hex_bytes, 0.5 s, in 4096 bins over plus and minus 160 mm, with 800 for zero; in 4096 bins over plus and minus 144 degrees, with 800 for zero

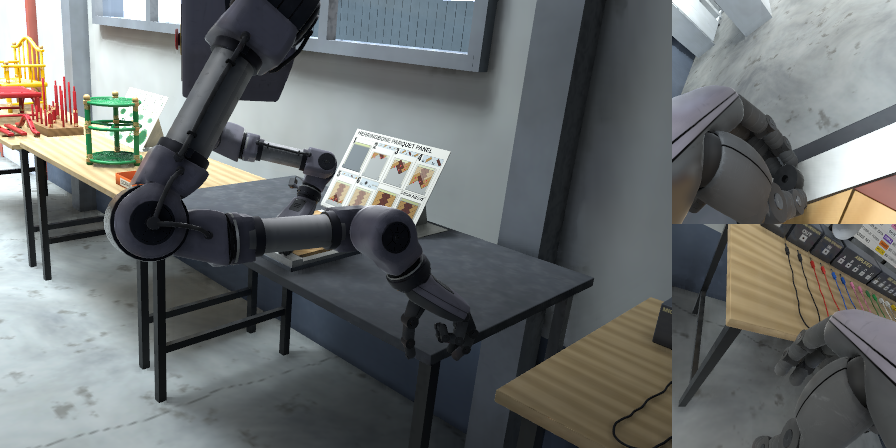R 185 468 861, 0 100 0, 98 0 22, 56, tips 15 11 124, 24 82 125, 5 82 125, -11 40 66, -27 38 59. L -86 565 1529, 0 100 0, 57 0 82, 18, tips 16 -30 124, 22 -63 125, 5 -63 125, -12 -43 55, -28 -40 50. Base. Camera 613, 2 30 95, 100 -7 0

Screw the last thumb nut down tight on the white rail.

8008008008008008006A08008008008008008008008008008008008008008008007F97F880A7F8800703CB07FC87B8308007CD80B8007BA81F800800800800800800800800800
